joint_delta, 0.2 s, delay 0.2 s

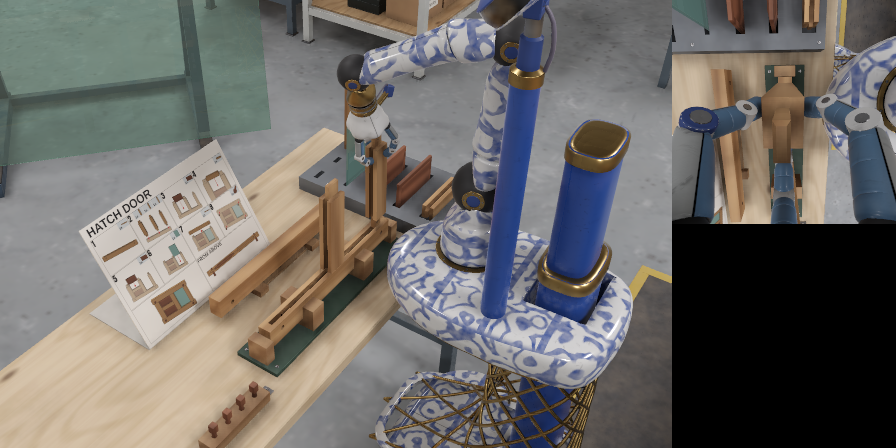R joints -13 -12 2 129 -19 70 -124, 338 -13 255, -2 -33 -94, -84 52 -16, 31, tips 0 -25 146, 21 12 146, -19 11 146. Torso joints 511. Base. Camera -423 1317 1286, 42 -65 -63, -84 -54 0

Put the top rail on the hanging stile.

R502485495514501487491485t501512495i488486492m505496498
